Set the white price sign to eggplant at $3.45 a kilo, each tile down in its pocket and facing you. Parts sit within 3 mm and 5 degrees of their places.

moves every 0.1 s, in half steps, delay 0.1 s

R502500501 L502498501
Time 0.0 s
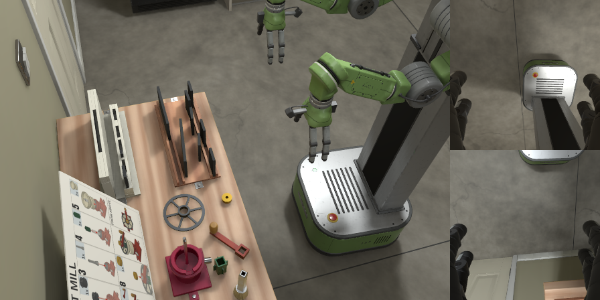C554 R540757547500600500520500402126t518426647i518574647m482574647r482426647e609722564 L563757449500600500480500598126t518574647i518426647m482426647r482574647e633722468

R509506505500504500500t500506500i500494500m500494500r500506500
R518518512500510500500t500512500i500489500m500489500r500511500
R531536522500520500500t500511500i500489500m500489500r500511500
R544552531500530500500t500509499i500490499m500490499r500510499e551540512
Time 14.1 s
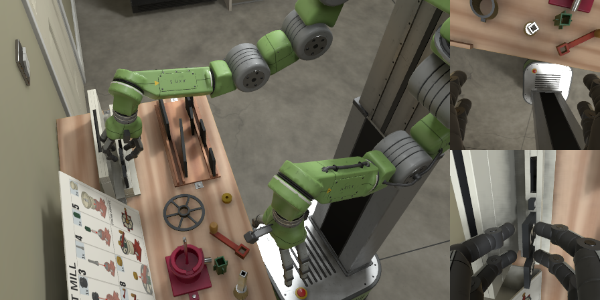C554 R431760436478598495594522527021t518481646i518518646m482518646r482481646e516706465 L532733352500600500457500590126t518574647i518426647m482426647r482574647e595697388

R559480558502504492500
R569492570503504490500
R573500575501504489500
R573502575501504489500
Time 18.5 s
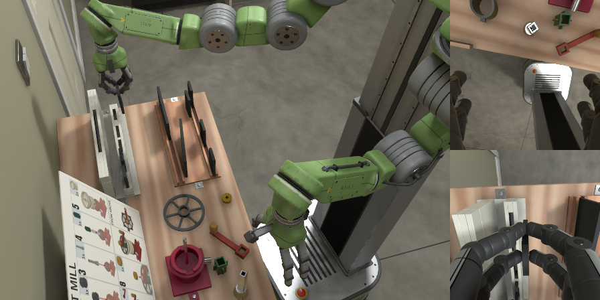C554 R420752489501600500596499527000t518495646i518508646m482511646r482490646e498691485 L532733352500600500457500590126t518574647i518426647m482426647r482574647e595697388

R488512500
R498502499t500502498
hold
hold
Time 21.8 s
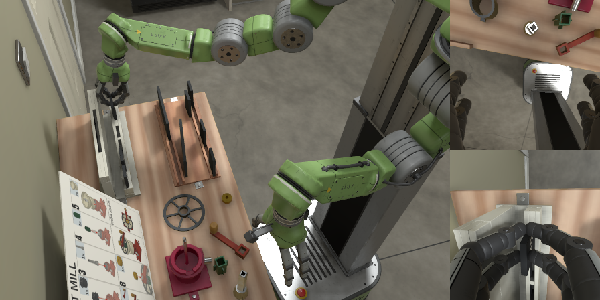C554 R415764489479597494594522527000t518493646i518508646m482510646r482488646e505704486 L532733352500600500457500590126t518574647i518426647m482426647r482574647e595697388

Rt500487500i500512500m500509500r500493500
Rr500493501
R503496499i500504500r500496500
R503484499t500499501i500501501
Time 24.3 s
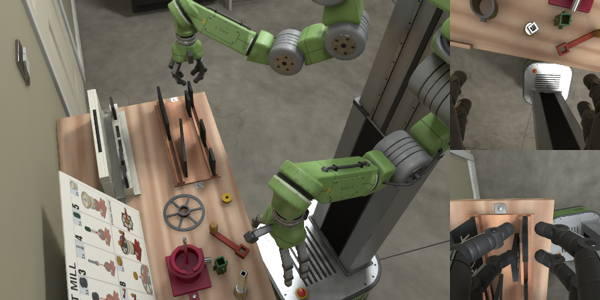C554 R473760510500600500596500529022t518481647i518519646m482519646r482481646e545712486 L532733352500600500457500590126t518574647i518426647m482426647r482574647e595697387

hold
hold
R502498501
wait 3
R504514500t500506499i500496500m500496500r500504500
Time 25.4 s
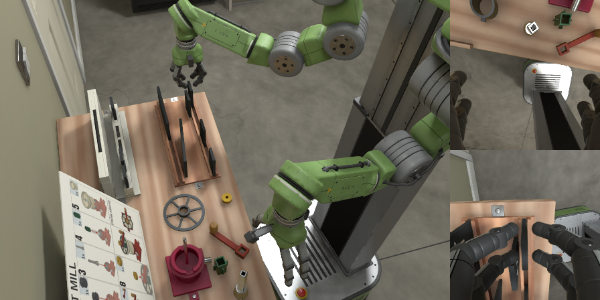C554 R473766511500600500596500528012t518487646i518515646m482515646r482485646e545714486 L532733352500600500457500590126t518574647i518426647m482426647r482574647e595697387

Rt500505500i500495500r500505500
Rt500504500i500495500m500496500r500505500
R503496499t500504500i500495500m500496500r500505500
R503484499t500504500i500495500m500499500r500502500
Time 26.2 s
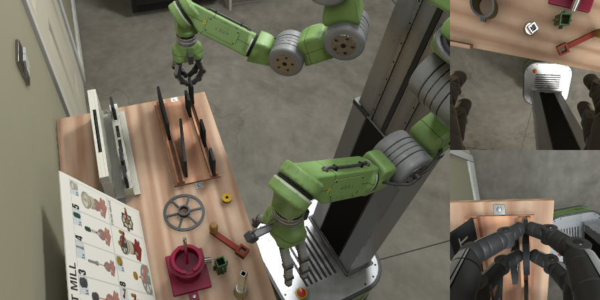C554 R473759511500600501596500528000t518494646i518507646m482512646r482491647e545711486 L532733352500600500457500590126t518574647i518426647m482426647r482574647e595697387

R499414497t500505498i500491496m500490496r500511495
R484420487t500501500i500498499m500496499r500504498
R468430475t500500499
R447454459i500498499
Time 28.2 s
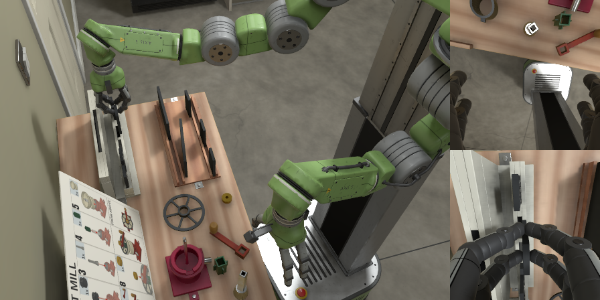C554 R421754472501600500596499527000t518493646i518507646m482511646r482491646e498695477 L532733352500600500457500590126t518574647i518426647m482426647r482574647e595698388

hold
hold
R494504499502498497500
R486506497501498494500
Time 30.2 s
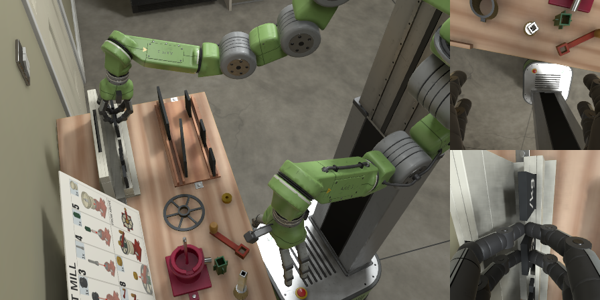C554 R419763471478597494594523527000t518493646i518507646m482510646r482490647e510709479 L532733352500600500457500590126t518574647i518426647m482426647r482574647e595698387

Rt500501499i500498499m500497499r500505498
R503500499t500495500i500504500m500502500r500499499
R501502498t500490501i500510501m500507501r500493500
Rt500489501i500512501m500508501r500492500
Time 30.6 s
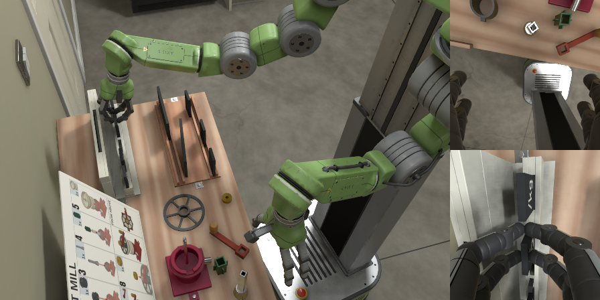C554 R420763472478597494594523527000t518492646i518507646m482511646r482489647e510709479 L532733352500600500457500590126t518574647i518426647m482426647r482574647e595698388

Rr500493500
hold
R503488502
R502472501r500497501
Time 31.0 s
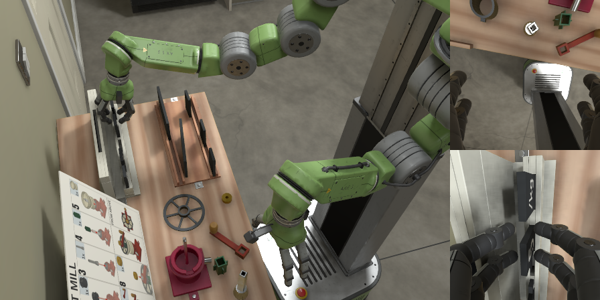C554 R419764471478597494594523527021t518481647i518519647m482519647r482483646e510709479 L532733352500600500457500590126t518574647i518426647m482426647r482574647e595698387

R517464507501500498500
R547464519501498494500r500499500
R574476532503498490500
R591488539503498490500r500501500
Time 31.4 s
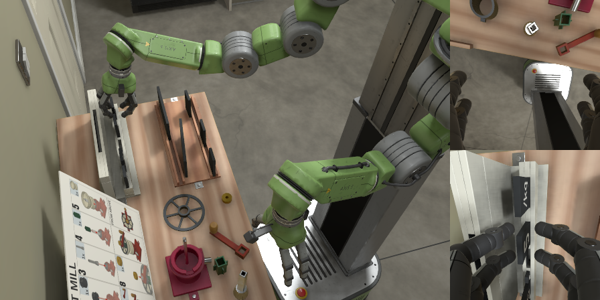C554 R426757474480598495594520528022t518481647i518519647m482519647r482480647e516709480 L532733352500600500457500590126t518574647i518426647m482426647r482574647e595698388

R599498544502496488500
R601500545503496486500
R599502544503498486500
R598504543503498486500
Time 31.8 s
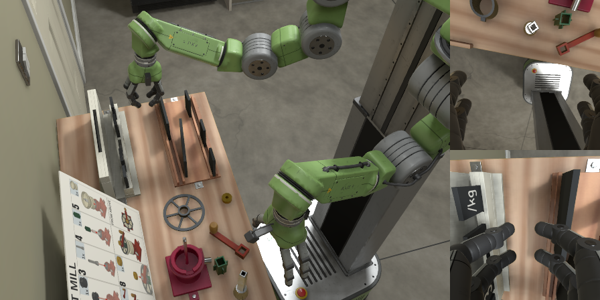C554 R444756483487599496594513530022t518481647i518519647m482519647r482481647e527712482 L532733352500600500457500590126t518574647i518426647m482426647r482574647e595698387

R598508543505498487500
R596514542505496487500
R583518537504496489500
R559518526503498490500
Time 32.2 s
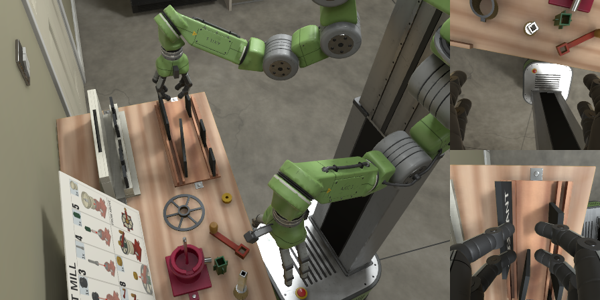C554 R467758493496600499595504532022t518481647i518519647m482519647r482481647e545714483 L532733352500600500457500590126t518574647i518426647m482426647r482574647e595698387

R535512515
hold
R503502502
hold
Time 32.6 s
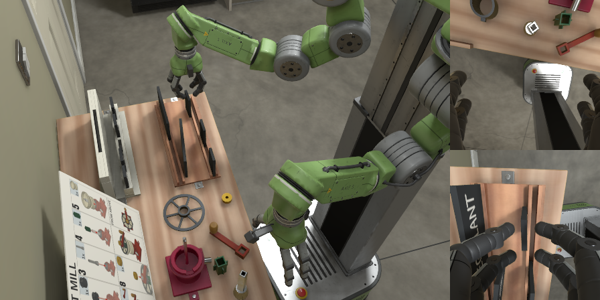C554 R473760496499600500594500533022t518481647i518519647m482519647r482481647e547714483 L532733352500600500457500590126t518574647i518426647m482426647r482574647e595698387

hold
R503514499t500505500i500495500m500494500r500506500
R503528499
R500528500t500505500i500495500m500494500r500506500
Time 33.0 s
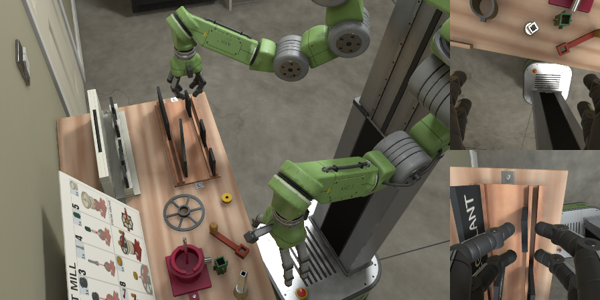C554 R473763496500600500594500533017t518484647i518517647m482516647r482484647e548716483 L532733352500600500457500590126t518574647i518426647m482426647r482574647e595698387

R500520500t500505500i500495500m500494500r500506500
Rt500505500i500495500m500494500r500506500
Rt500505500i500495500m500494500r500506500
Rt500505500i500494500m500499499r500501499
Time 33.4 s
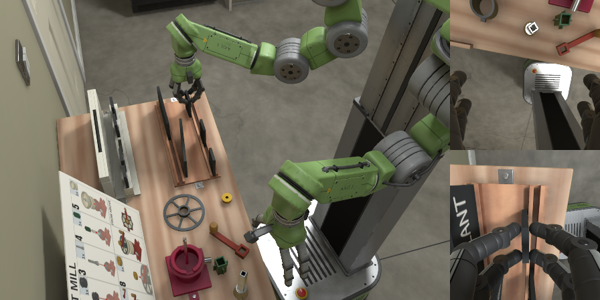C554 R473767496500600500594500533007t518489647i518512647m482511647r482489647e548717483 L532733352500600500457500590126t518574647i518426647m482426647r482574647e595698387

Rt500505498i500492497m500491496r500509496
R502484501t500509495i500485493m500483492r500516492
R501466498t500513493i500479489m500477489r500522489
R497444494t500513493i500481490m500479489
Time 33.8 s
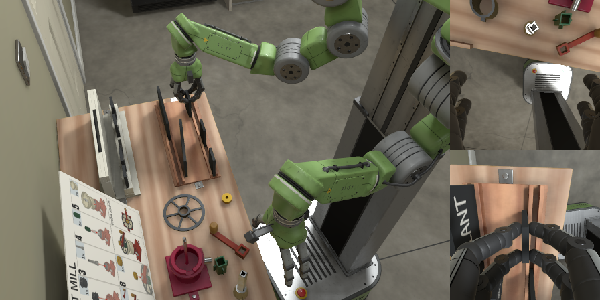C554 R473765496500600500594500533003t518491647i518510647m482510647r482490647e548716483 L532733352500600500457500590126t518574647i518426647m482426647r482574647e595698387

R487426486
R470424472500502500500
R454430456
R441440446498502499500
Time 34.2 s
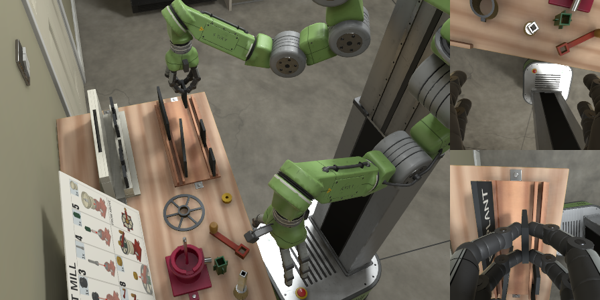C554 R468749491500600500595500532002t518491646i518510647m482509647r482491647e540708483 L532733352500600500457500590126t518574647i518426647m482426647r482574647e595698387

R433454440498502499500
R430474436500502500500
R429490433
R431504434499504502500
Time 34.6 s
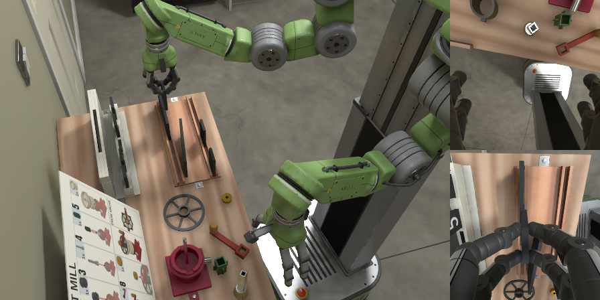C554 R453741478501600501595499531002t518491646i518510647m482509647r482491647e524702479 L532733352500600500457500590126t518574647i518426647m482426647r482574647e595698387

R434516438
R438526443
R442534447499502502500
R444538448
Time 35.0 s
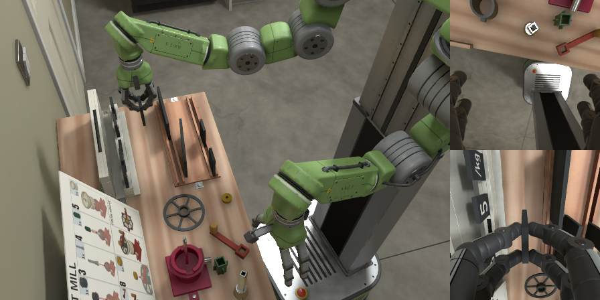C554 R440745466501600500596499529002t518491646i518510647m482509647r482491647e513702475 L532733352500600500457500590126t518574647i518426647m482426647r482574647e595698387

R448538450498502503500
R460528462
R474520476
R488510489
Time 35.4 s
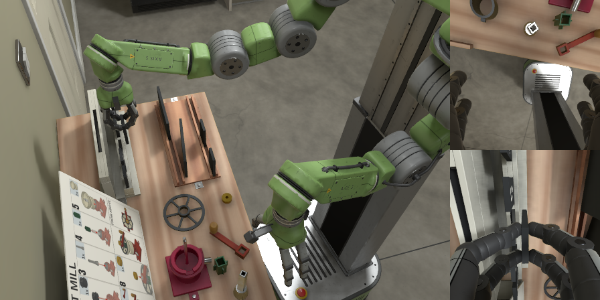C554 R428752455501600500596499528002t518491646i518510647m482509647r482491647e503700470 L532733352500600500457500590126t518574647i518426647m482426647r482574647e595698388

hold
hold
hold
hold
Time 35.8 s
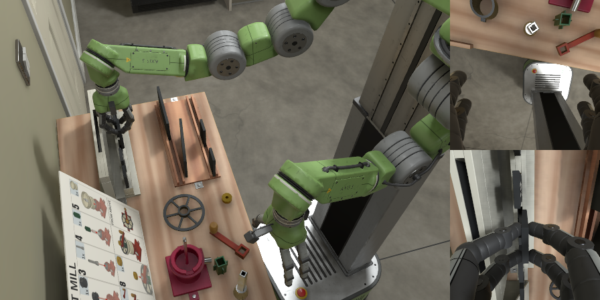C554 R427754454500600500596500528002t518491646i518510647m482509647r482491647e502700469 L532733352500600500457500590126t518574647i518426647m482426647r482574647e595698388

hold
hold
R502500501
hold
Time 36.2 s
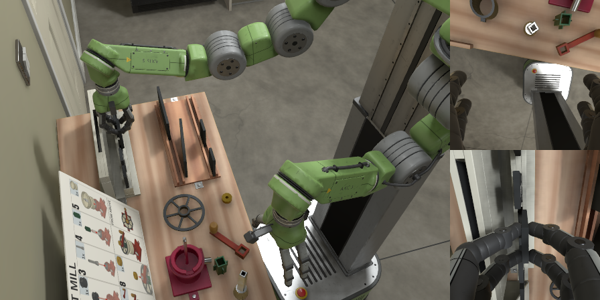C554 R426754454500600500596500528002t518491646i518510647m482509647r482491647e502700469 L532733352500600500457500590126t518574647i518426647m482426647r482574647e595698388

hold
hold
R497502498503500499500
R489506496
R491506495
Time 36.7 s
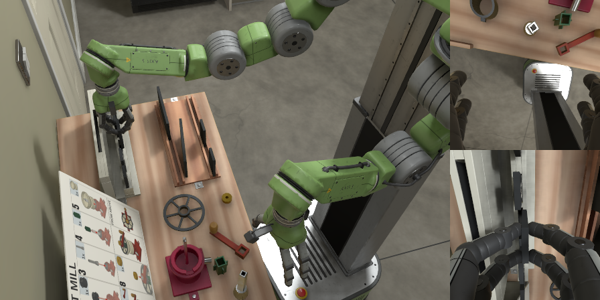C554 R425755454501600501596499528002t518491646i518510647m482509647r482491647e500699468 L532733352500600500457500590126t518574647i518426647m482426647r482574647e595698388

R497506498
R502508501
R503512502
R503516502500500504500
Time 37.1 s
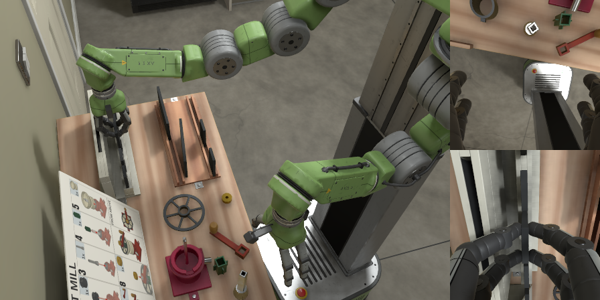C554 R424757453501600501596499528002t518491646i518510647m482509647r482491647e500699468 L532733352500600500457500590126t518574647i518426647m482426647r482574647e595698388

R504516500497500510500
R506520501494500519500
R506518501492500527500
R506516501493500526500m500481491r500521490
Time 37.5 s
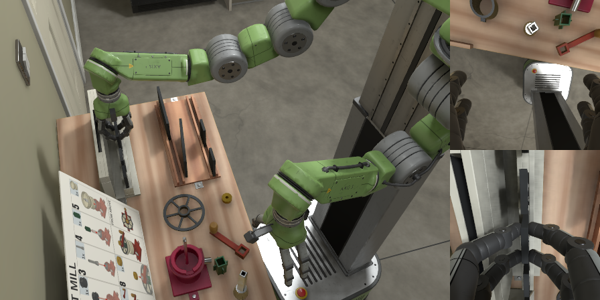C554 R424761453491600498596510528002t518491646i518509646m482509646r482491647e508708470 L532733352500600500457500590126t518574647i518426647m482426647r482574647e595698388

R506512501495500522500
hold
hold
R498500499
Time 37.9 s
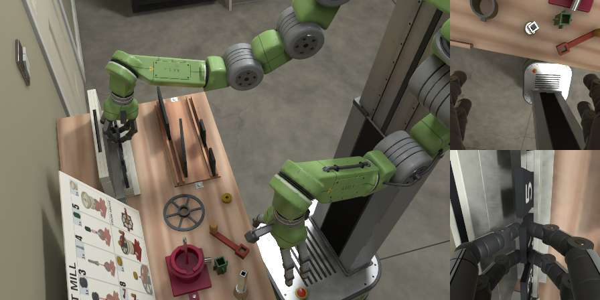C554 R425764453479598495594522527002t518490647i518509646m482509646r482490647e513712472 L532733352500600500457500590126t518574647i518426647m482426647r482574647e595698387

hold
Rt500511495i500487494m500486494r500517492e504486500
Rt500504498i500496498m500495498r500506497
R502502501t500499500i500501500m500501500r500499500
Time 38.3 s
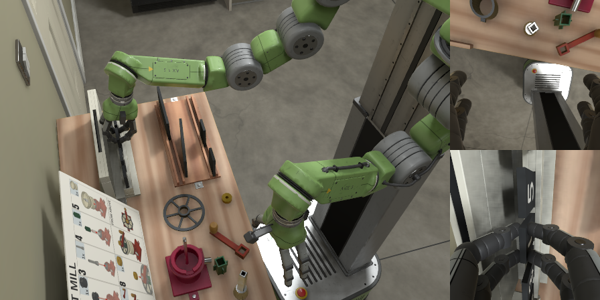C554 R425764453479598495594522527003t518490647i518509646m482509646r482490647e513712472 L532733352500600500457500590126t518574647i518426647m482426647r482574647e595698387

R502502501t500499500i500501500m500501500r500499500
Rt500499500i500502500m500502500r500499500
Rt500498500i500502500m500502500r500498500
R503498499t500495499i500506500m500506500r500494499
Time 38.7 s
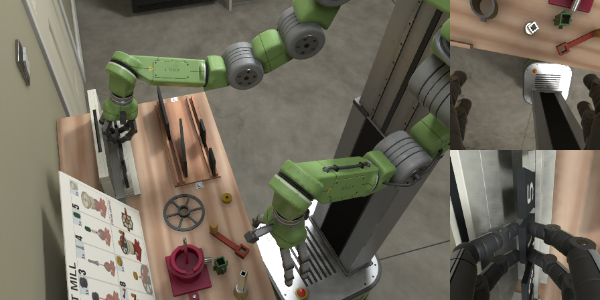C554 R425764453479598495594522527007t518487647i518511646m482511646r482488648e513711472 L532733352500600500457500590126t518574647i518426647m482426647r482574647e595698387

R503484499t500493499i500508500m500508500r500493499
R503466502t500495500i500506501
R509452509
R516446520501500498500r500499500
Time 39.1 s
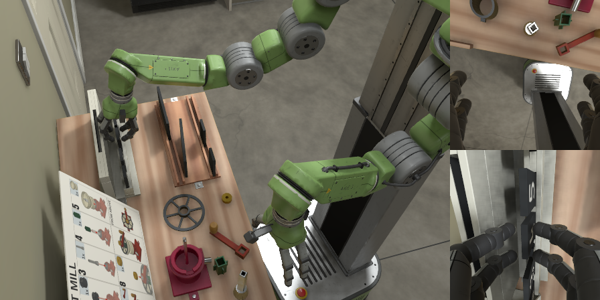C554 R425760453478597495594522527021t518481646i518518646m482518646r482481647e514710472 L532733352500600500457500590126t518574647i518426647m482426647r482574647e595698388

R533464544502500492500
R549486568502500488500
R557500579503500486500
R557502582503500486500
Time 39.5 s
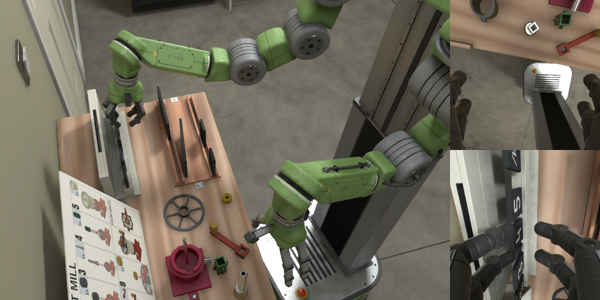C554 R433754465484599496595517527022t518481647i518519647m482519646r482481647e518711477 L532733352500600500457500590126t518574647i518426647m482426647r482574647e595698388

R557508582503500486500
R558516580503500486500
R556524577505500487500
R551526569505500487500
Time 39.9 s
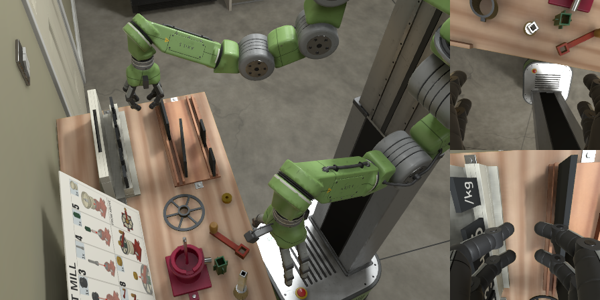C554 R445756482493600498596507528022t518481647i518519647m482519646r482481647e525712482 L532733352500600500457500590126t518574647i518426647m482426647r482574647e595698387

R538522551503500490500
R524514534502500492500
R514506517e504490505 Le498502499
Re502490501
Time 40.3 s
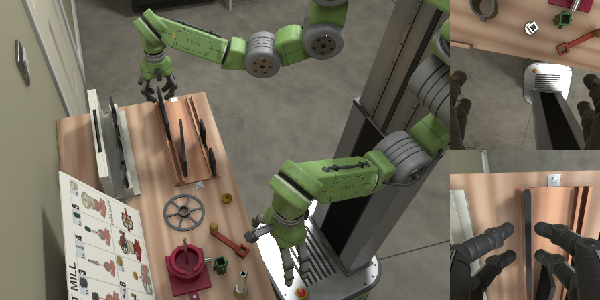C554 R452760492500600500596501528022t518481647i518519647m482519646r482481647e527713484 L532733352500600500457500590126t518574647i518426647m482426647r482574647e595698387

hold
hold
hold
hold
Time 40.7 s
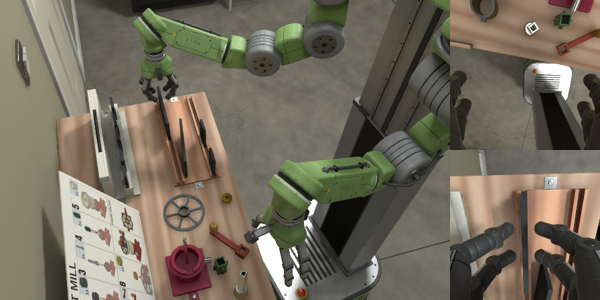C554 R452760492500600500596500528022t518481647i518519647m482519646r482481647e528711484 L532733352500600500457500590126t518574647i518426647m482426647r482574647e595698387

hold
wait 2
R502516501t500505500i500495500m500495500r500505500
R502532501
R503530499t500506500i500495500m500495500r500505500
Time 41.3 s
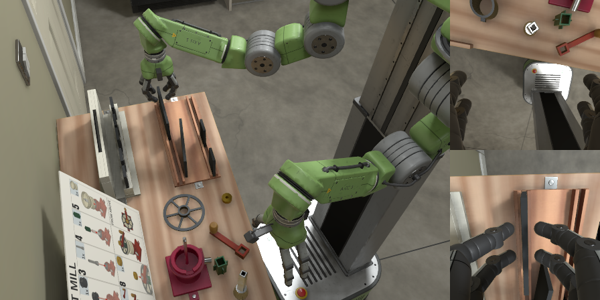C554 R452763492501600500596499528017t518483647i518516647m482517647r482483647e528713484 L532733352500600500457500590126t518574647i518426647m482426647r482574647e595698387

R503520499t500505500i500495500m500495500r500506500
Rt500505500i500495500m500495500r500506500
R502500501t500505500i500494500m500495500r500506500
Ri500497500m500495500r500506500
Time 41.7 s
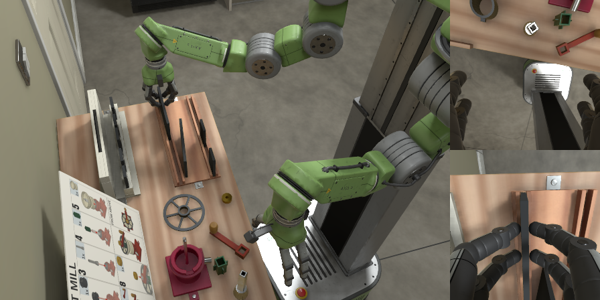C554 R452767492500600500596500528006t518489647i518511647m482512647r482489647e528714484 L532733352500600500457500590126t518574647i518426647m482426647r482574647e595698387

R503496499t500505498i500493497m500494497r500507497
R503482499t500513493i500480490m500482491r500519490
R500462500t500520488i500470482m500471483r500529482
R496436495t500522487i500468480m500469481r500531480
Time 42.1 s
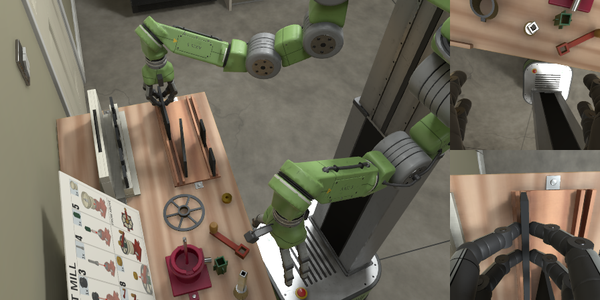C554 R452766492500600500596500528003t518491647i518510647m482510647r482491647e528713484 L532733352500600500457500590126t518574647i518426647m482426647r482574647e595698387

R490418490t500521488r500530481
R478408478
R465408469r500529482
R453414460
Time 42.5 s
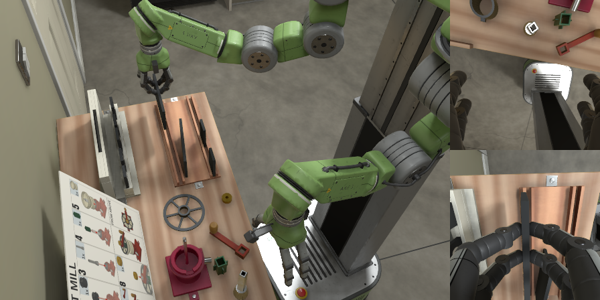C554 R449750490500600500596500528001t518492646i518510646m482510646r482492646e524706484 L532733352500600500457500590126t518574647i518426647m482426647r482574647e595698387

R446426454
R434450445
R425476438e429456475 Le498502499
R424492435e430464470 Le502496501
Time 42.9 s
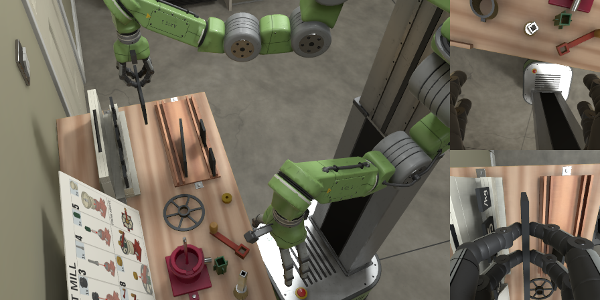C554 R435734478501600500596499528001t518492646i518510646m482510646r482492646e506692479 L532733352500600500457500590126t518574647i518426647m482426647r482574647e595698387

R428498437e434468470
R428500440
R433500444
R449498456
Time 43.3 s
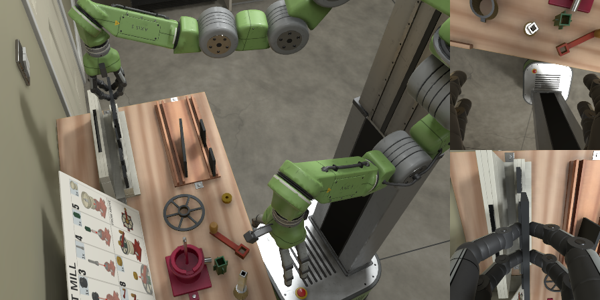C554 R420734466502600501596498528001t518492646i518510646m482510646r482492646e495686474 L532733352500600500457500590126t518574647i518426647m482426647r482574647e595698388

R466500470
R485500485
R497498496
hold
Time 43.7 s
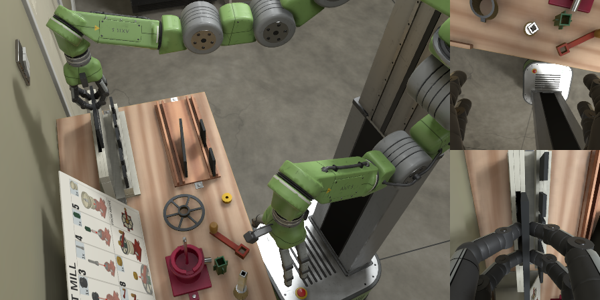C554 R412734459501600500596499528001t518492646i518510646m482510646r482492646e487679470 L532733352500600500457500590126t518574647i518426647m482426647r482574647e595697388

hold
hold
R498502499500502500500
R494504499501502498500
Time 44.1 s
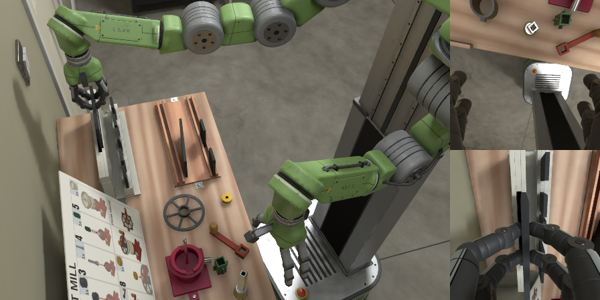C554 R411734459500600500596500528001t518492646i518510646m482510646r482492646e488680470 L532733352500600500457500590126t518574647i518426647m482426647r482574647e595697388

R492502498499500497500
R495502497499500497500
R498504499
R503504499
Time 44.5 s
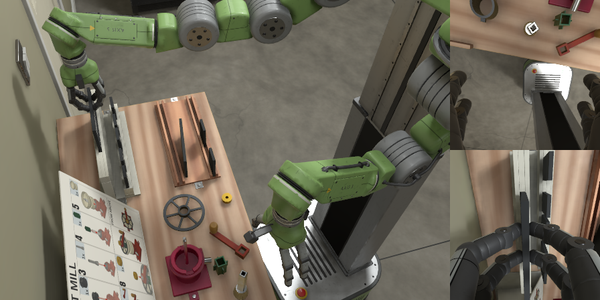C554 R409736459502600500596498527001t518492646i518510646m482510646r482492646e485677470 L532733352500600500457500590126t518574647i518426647m482426647r482574647e595697388

R504506500
R504508500
R504508500
R503508499
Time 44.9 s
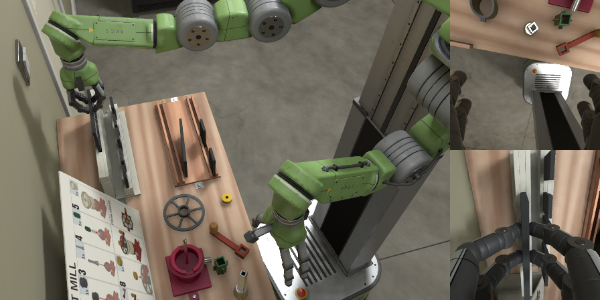C554 R409738459503600500596497527001t518492646i518510646m482510646r482492646e484677470 L532733352500600500457500590126t518574647i518426647m482426647r482574647e595697388

R503510499
R504510500
R503508502
R504508500
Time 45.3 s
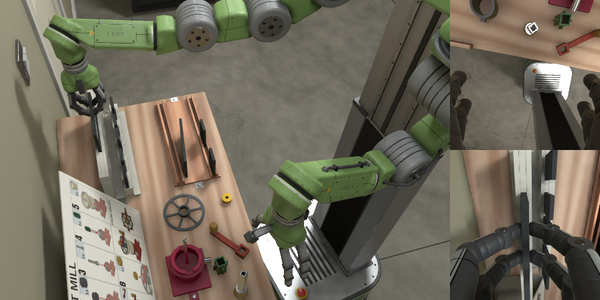C554 R409741458503600500596497527001t518492646i518509646m482510646r482492646e484678470 L532733352500600500457500590126t518574647i518426647m482426647r482574647e595697388

R504508500
R504508500
R503508499
R503508499
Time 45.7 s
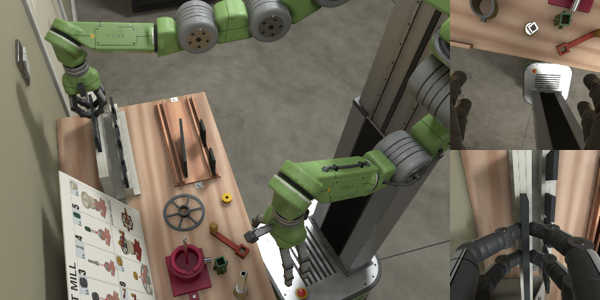C554 R409743459503600500596497527001t518492646i518510646m482510646r482492646e484679470 L532733352500600500457500590126t518574647i518426647m482426647r482574647e595697388

R504504500
hold
hold
hold
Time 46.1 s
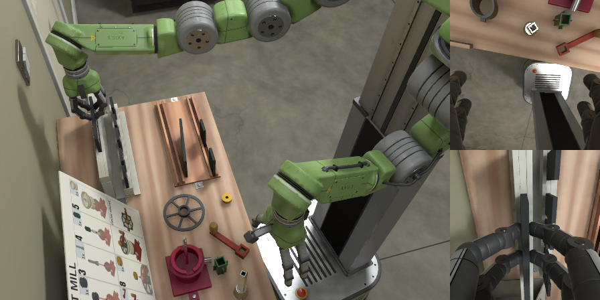C554 R409744458503600500596498527001t518492646i518509646m482510646r482492646e484679470 L532733352500600500457500590126t518574647i518426647m482426647r482574647e595697388

hold
hold
R504496500
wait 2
R504498500t500514493i500477488m500477488r500521489
Rt500504498i500493497m500493497r500507497
R504500500t500499500i500501500m500501500r500499500
Rt500499500i500501500m500501500r500499500
Rt500499500i500501500m500501500r500499500
R504496500t500498500i500502500m500502500r500498500
R504484500t500494500i500506500m500506500r500493500
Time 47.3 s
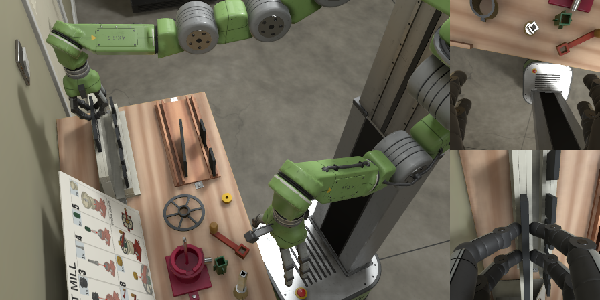C554 R409744459502600500596498527006t518489646i518512647m482512647r482489647e484679470 L532733352500600500457500590126t518574647i518426647m482426647r482574647e595697388

R506468501t500488500i500511500m500512500r500487500
R516452504t500484500i500515500m500516500r500484500
R531448510t500485500i500515500m500515500r500485500
R559464521501500498500
